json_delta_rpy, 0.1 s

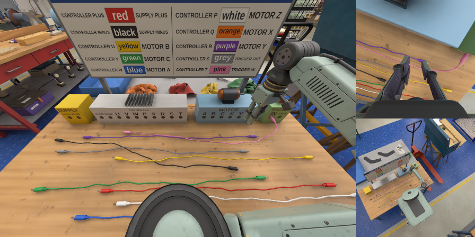R 588 -316 116, 2 0 -100, 34 -94 1, 28. Base. Head 0 46. Camera 236 0 477, 69 0 -72, 0 -100 0

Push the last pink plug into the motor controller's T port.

{"arm": {"position": {"x": -0.2, "y": 23.1, "z": 0.1}, "rotation": {"roll": 0.0, "pitch": 0.2, "yaw": 2.6}}}
